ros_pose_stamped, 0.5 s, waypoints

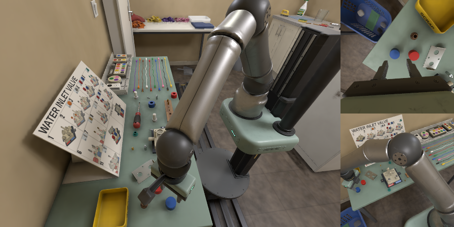R 473 368 891, 0 -1 -100, 72 -69 0, 50. Base. Camera 515 555 1379, -11 -73 -67, -99 13 3
pose: {position: {x: 0.4733, y: 0.3677, z: 0.8913}, orientation: {x: 0.920, y: 0.392, z: -0.004, w: 0.003}}
gripper: {position: 0.0505}
base: {forward: 0.0000, left: 0.0000, turn_left: 0.000}

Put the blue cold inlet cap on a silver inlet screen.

pose: {position: {x: 0.4754, y: 0.3806, z: 0.8633}, orientation: {x: 0.908, y: 0.419, z: -0.002, w: -0.001}}
base: {forward: 0.0000, left: -0.0009, turn_left: 0.000}
